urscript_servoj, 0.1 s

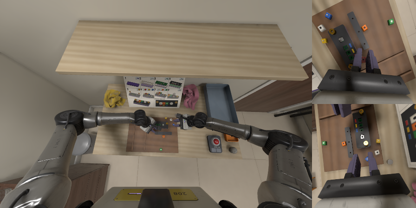R joints 42 52 -90 108 -102 30 -44, 354 -145 97, 3 67 -75, 100 -4 0, 23. L joints 52 29 -101 103 -106 49 -56, 317 17 82, -27 -44 -86, -81 59 -5, 15. Torso joints 489. Base. Head 0 69. Camera 216 0 832, 36 0 -93, 0 -100 0
servoj([0.7324, 0.9148, -1.5648, 1.8935, -1.7774, 0.5185, -0.7688]) # right
rq_move(193) # right
servoj([0.9137, 0.5097, -1.7668, 1.7915, -1.8534, 0.8541, -0.9732]) # left
rq_move(215) # left
set_torso([0.489])
set_base([0.000, 0.000, 0.0000])
set_head([-0.0015, 1.2000])

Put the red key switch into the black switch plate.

servoj([0.7330, 0.9160, -1.5647, 1.8945, -1.7772, 0.5191, -0.7688]) # right
servoj([0.8365, 0.5546, -1.6892, 1.7568, -1.8135, 0.6985, -0.9064]) # left
rq_move(230) # left
set_head([-0.0031, 1.2000])
